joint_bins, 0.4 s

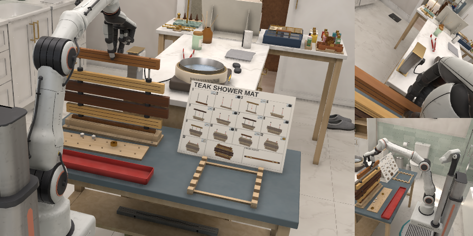R joints -4 11 67 -24 76 -17, 697 61 355, 1 0 -100, 100 0 1, 12, tips 22 51 176, 34 83 178, 9 84 177, -14 61 80, -31 59 72. Torso joints 284. Base. Camera -881 -625 856, 88 23 -41, 28 -96 7

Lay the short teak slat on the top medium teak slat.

128 127 133 130 123 130 1 128 128 128 128 128 128 128 128 128 128 128 128 128 128 128 128 128 128 128
